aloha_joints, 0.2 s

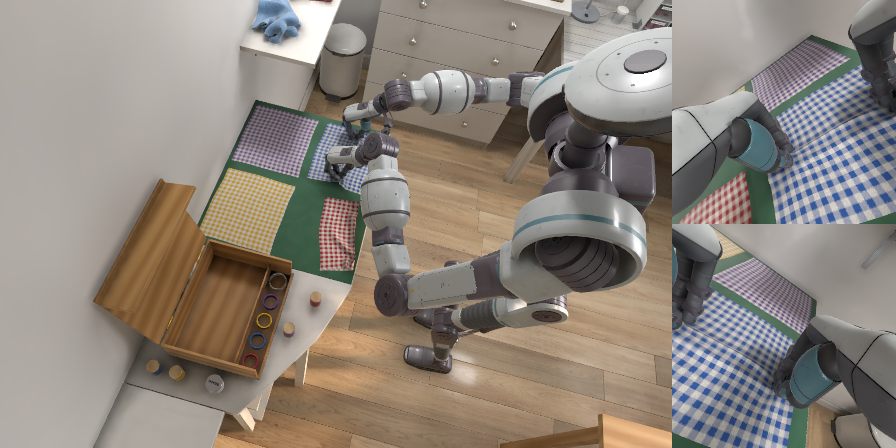R joints 17 51 -17 114 30 -60 32, 593 -369 19, 1 0 -100, 100 1 1, 0, tips 22 41 152, 30 59 154, 6 58 154. L joints 48 6 -63 99 -3 -91 65, 592 -185 22, 1 -1 -100, -100 -2 -1, 0, tips 21 -48 155, 29 -65 155, 6 -59 154. Torso joints 522. Base. Camera 440 741 1328, 7 -49 -87, -95 -29 9
[0.836, 0.111, -1.107, 1.731, -0.051, -1.583, 1.132, 0.00, 0.021, -0.048, 0.155, 0.029, -0.065, 0.155, 0.006, -0.059, 0.154, 0.295, 0.896, -0.288, 1.982, 0.519, -1.049, 0.566, 0.00, 0.022, 0.041, 0.152, 0.030, 0.059, 0.154, 0.006, 0.058, 0.154, 0.522, 0.000, 0.000, 0.000]

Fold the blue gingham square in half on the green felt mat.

[0.836, 0.112, -1.109, 1.724, -0.053, -1.578, 1.131, 0.00, 0.023, -0.060, 0.151, 0.029, -0.058, 0.153, 0.006, -0.058, 0.153, 0.296, 0.893, -0.290, 1.978, 0.514, -1.045, 0.565, 0.00, 0.022, 0.045, 0.151, 0.030, 0.056, 0.153, 0.006, 0.058, 0.153, 0.521, 0.000, 0.000, 0.000]
